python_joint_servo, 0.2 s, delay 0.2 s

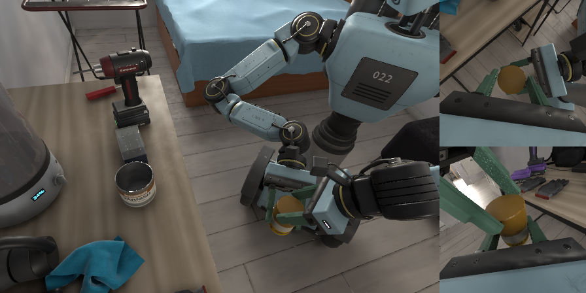R joints 46 37 -62 120 -1 -65 -116, 538 -100 781, 91 22 -34, 23 -97 -2, 53. L joints 96 2 -94 53 -58 70 -54, 532 -102 838, -9 -52 -85, -98 18 -1, 61. Torso joints 78. Camera 832 -164 1276, -63 -24 -74, -45 89 9
right.servo_j([0.795, 0.649, -1.085, 2.091, -0.018, -1.135, -2.019])
right.gripper.move(0.053)
left.servo_j([1.673, 0.036, -1.634, 0.932, -1.017, 1.223, -0.937])
left.gripper.move(0.061)
torso.move(0.078)

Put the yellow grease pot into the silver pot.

right.gripper.move(0.044)
left.servo_j([1.673, 0.039, -1.634, 0.938, -1.019, 1.219, -0.935])
left.gripper.move(0.046)
